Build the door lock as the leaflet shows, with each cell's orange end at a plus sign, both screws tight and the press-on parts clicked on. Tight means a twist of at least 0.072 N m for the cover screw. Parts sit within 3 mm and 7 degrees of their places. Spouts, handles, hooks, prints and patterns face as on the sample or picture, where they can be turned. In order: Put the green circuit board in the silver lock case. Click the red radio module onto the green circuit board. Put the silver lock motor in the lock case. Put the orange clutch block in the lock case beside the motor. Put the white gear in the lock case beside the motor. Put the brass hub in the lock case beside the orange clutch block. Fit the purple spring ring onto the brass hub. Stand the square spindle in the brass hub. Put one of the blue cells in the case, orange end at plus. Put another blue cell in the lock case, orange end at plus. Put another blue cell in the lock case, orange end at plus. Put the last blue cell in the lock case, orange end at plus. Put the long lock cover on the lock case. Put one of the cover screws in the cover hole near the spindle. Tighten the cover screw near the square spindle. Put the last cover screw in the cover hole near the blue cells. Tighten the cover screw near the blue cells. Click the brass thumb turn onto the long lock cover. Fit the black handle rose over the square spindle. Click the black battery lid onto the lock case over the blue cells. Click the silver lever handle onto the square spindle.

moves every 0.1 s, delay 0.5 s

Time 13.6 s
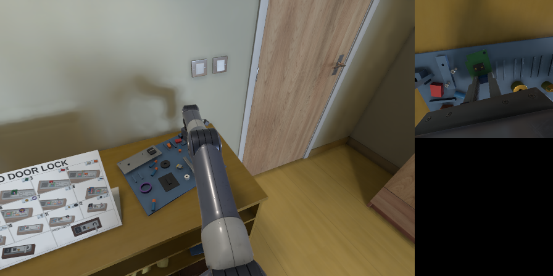C540 R482680440500600500574500433021e497600359

R482474458500489500500
R481480454500488500500
R480484452499488500500
R480486452499487500500
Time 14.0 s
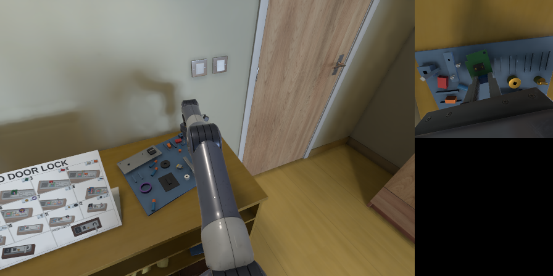C540 R481670438500600501576500435021e496589355

R480486452499486500500
R481486453499486500500
R480486453499485500500
R480485453500485500500
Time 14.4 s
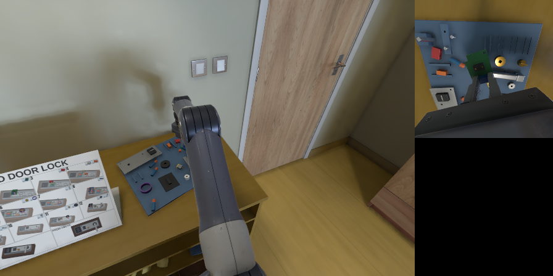C540 R473660420500600501586500448021e493567342

R480486452500485500500
R480486453499486500500
R480486453499486500500
R481486454499486500500
